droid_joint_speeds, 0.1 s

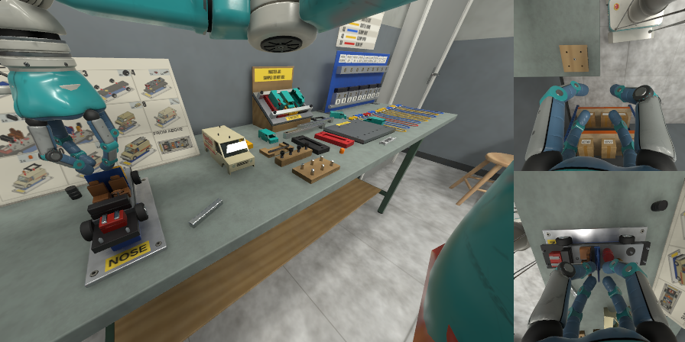R joints 79 20 -65 76 77 -93 121, 490 -20 120, 4 1 -100, 61 -79 2, 18, tips 0 -16 123, 15 0 123, 0 16 123, -15 0 123. L joints 116 81 -105 127 -69 74 -80, 353 279 239, 0 0 -100, -78 -62 0, 44, tips 0 29 123, 29 0 123, 0 -28 123, -29 0 123. Torso joints 486. Base. Head -41 32. Camera 144 -58 251, 64 -55 -53, -65 -76 0

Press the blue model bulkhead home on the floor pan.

[0.00, 0.00, 0.00, 0.00, 0.00, 0.00, 0.00, 0.92, 0.000, 0.040, -0.002, -0.028, 0.000, 0.010, 0.000, -0.050, 0.002, 0.037, 0.000, 0.000, 0.00, 0.00, 0.00, 0.00, 0.00, 0.00, 0.00, 0.65, 0.000, 0.000, 0.000, 0.000, 0.000, 0.000, 0.000, 0.000, 0.000, 0.000, 0.000, 0.000, 0.000, 0.000, 0.000, 0.00, 0.00, 0.00]
